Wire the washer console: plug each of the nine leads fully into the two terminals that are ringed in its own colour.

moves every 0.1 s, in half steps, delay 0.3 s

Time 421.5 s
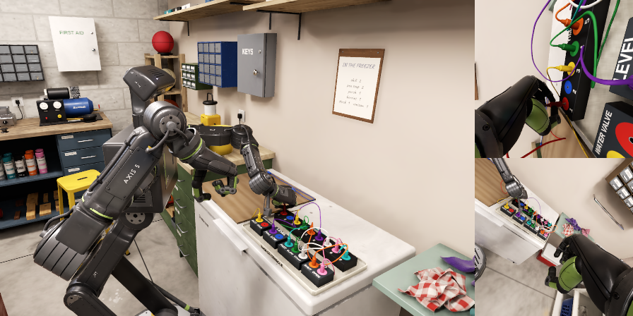C520 R492578402501600500586499551012t517528606i518566608m507543574r490540566l479539560e427585367 L551653527503579561400505498001t517466606i519444608m507455563r490458556l478459551e506589568

hold
L497504497
L495504496t502488494i501512493
L494508498t502487494
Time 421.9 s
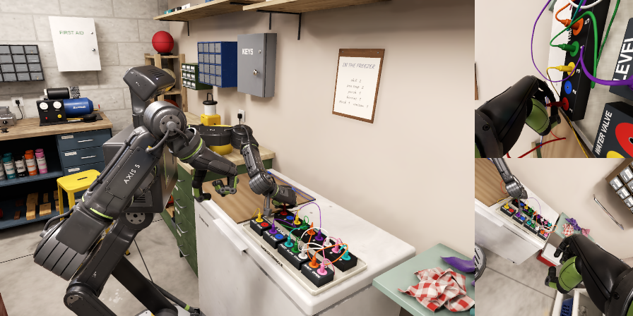C520 R492578402501600500586499551012t517528606i518566608m507543574r490540566l479539560e427585367 L551653527503579561400505498001t517466606i519444608m507455563r490457556l478459551e506589568

L494510500i501513493
L494512500
L494510500i499513492
hold
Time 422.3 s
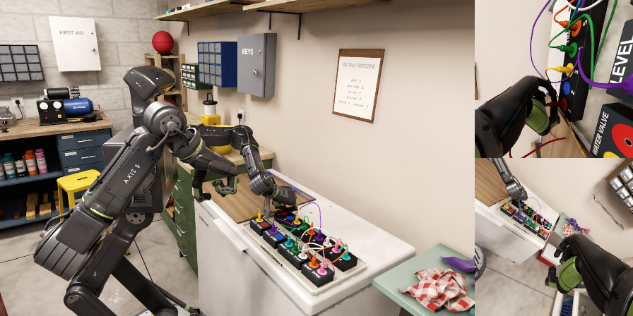C520 R493578402501600500586500551012t517528606i518566608m507543574r490540566l479539560e427585367 L551653526503579561400505498000t516465606i524444609m507455563r490457556l478459551e506590567

hold
hold
hold
L497502503
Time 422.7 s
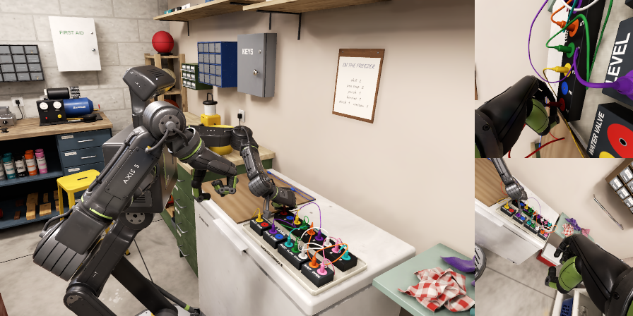C520 R492578402501600500586499551012t517528606i518566608m507543574r490540566l479539560e427585367 L551654526503579561400505498000t515465606i519444609m507455563r490457556l478459551e506591567

L497498503499502502500t504490495i502511493m500500501r500500501l500500501
L499492504490504502500t503496498i500504496m499501505r500502504l500501503
L498488506479504503500t502502500i499496498m499502508r500502508l501502507e494488537
Re503504500 L499482507475504505500t502503500i499494499m500500506r500501504l501501504e489484546
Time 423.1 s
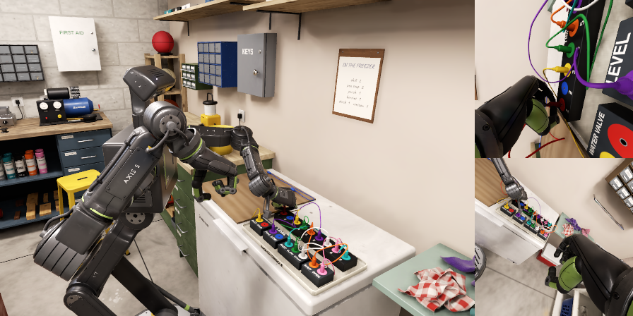C520 R492578402501600500586499551012t517528606i518566608m507543574r490540566l479539560e427585367 L551654526503579561400505498000t515465606i519444609m507455563r490457556l478459551e506591567

L499478507475506505500t501503501m500500505r500500502e489484549
L498480509475506505500t501503501m500500504r500500502l500500502
L499480507476506503500t500501500m500500505l500500502
L500488506485504503500
